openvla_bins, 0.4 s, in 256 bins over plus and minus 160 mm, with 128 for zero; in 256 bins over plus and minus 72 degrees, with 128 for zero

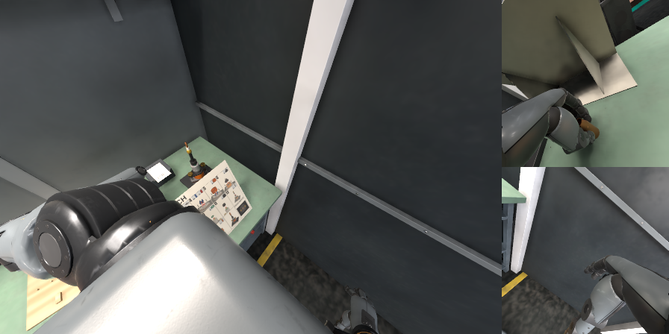R 305 459 544, -1 62 79, 64 -60 47, 96, tips 17 -13 122, 29 106 123, 6 107 125, -18 107 121. L -399 227 781, 2 63 78, -95 -23 21, 15, tips 17 -32 123, 25 -64 124, 6 -63 124, -13 -41 58. Base. Head 40 52. Camera 1594, 0 -62 -78

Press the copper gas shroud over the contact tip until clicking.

128 128 128 128 128 128 255 128 128 128 128 128 128 128 128 128 128 128 128 128 120 119 128 128 128 1 128 128 128 128 128 128 128 128 128 128 128 128 128 128 128 128 128
